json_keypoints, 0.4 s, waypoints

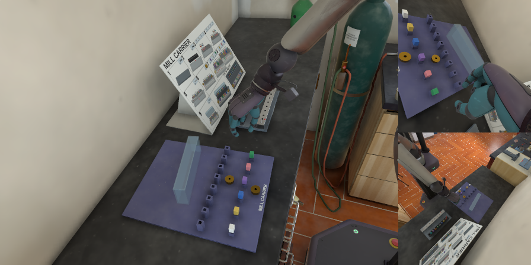R 532 16 102, 3 -4 -100, 74 67 0, 18, tips 15 24 124, 15 70 125, 6 44 73, -10 40 65, -21 39 59. Base. Camera 339 593 673, 38 -63 -68, -90 -41 -13
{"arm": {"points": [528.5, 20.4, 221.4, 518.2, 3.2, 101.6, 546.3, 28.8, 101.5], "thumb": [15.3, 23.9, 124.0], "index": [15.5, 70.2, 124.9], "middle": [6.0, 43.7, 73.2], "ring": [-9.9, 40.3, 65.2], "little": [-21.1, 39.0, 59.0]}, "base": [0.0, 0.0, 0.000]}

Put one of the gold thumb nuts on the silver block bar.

{"arm": {"points": [535.1, 132.2, 196.6, 528.8, 111.9, 76.5, 543.6, 152.7, 76.7], "thumb": [15.3, 20.1, 124.8], "index": [15.5, 73.9, 125.5], "middle": [6.0, 43.5, 74.8], "ring": [-10.0, 40.3, 65.3], "little": [-21.0, 39.2, 59.8]}, "base": [-0.2, -0.1, 0.000]}
